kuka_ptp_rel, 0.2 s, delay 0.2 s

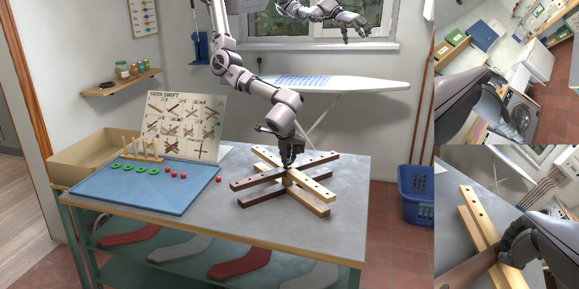R joints 17 23 59 58 -89 -108, 414 -377 118, 0 -1 -100, -4 100 -1, 23, tips 14 28 124, 22 67 125, 5 65 125, -11 40 59, -27 38 54. L joints -32 61 139 13 -36 28, 419 318 436, 42 2 -91, -80 47 -36, 96, tips 15 12 123, 26 -105 124, 5 -106 125, -16 -106 122, -40 -102 103. Torso joints 730. Base. Camera 886 -1393 691, -56 72 -41, 81 58 -7

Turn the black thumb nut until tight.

R: PTP_REL {A1 -7.63, A2 -0.13, A3 8.50, A4 -5.02, A5 13.94, A6 22.47}
R: GRIP(8.1)
R: SET_ring({ring_x -0.1, ring_y 0.9, ring_z -1.0})
R: SET_little({little_x -0.1, little_y 0.3, little_z -1.2})
L: PTP_REL {A1 0.06, A2 -0.10, A3 0.02, A4 0.11, A5 -0.07, A6 -0.16}
